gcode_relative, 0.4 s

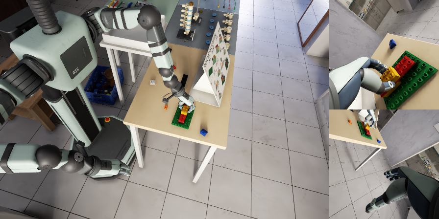R 453 -292 151, 0 0 -100, 82 57 0, 81, tips 13 -10 103, 18 89 104, 3 90 105, -11 90 102. L 578 173 48, 0 2 -100, -100 -10 0, 25, tips 13 -18 104, 20 -56 105, 6 -56 105, -8 -36 47. Base. Camera 708 -436 908, -22 53 -82, 91 42 3

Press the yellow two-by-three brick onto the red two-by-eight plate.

T2 G91 G1 X-1.0 Y0.0 Z-1.2 A0.0 B0.0 C0.0 S25.4
T2 M100 (thumb) -4.5 38.4 16.4
T2 M100 (index) 2.4 -19.2 6.3
T2 M100 (middle) 1.5 -18.2 7.3
